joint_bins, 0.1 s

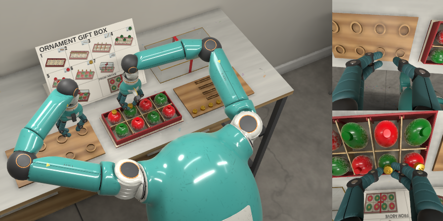R joints 136 38 -91 90 111 -80 -12, 486 35 83, 0 2 -100, 0 100 2, 16, tips 0 -18 146, 12 16 146, -12 14 146. L joints 118 95 -70 120 -72 97 -36, 430 300 132, 1 4 -100, 0 -100 -4, 23, tips 0 21 145, 12 -19 146, -12 -19 147. Torso joints 360. Base. Camera -585 524 1543, 53 -33 -79, -47 -88 5

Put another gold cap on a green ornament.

128 128 128 128 128 128 128 46 128 128 128 128 128 128 128 129 128 128 128 128 128 128 128 128 45 128 128 128 128 128 128 128 128 128 128 128 128 128
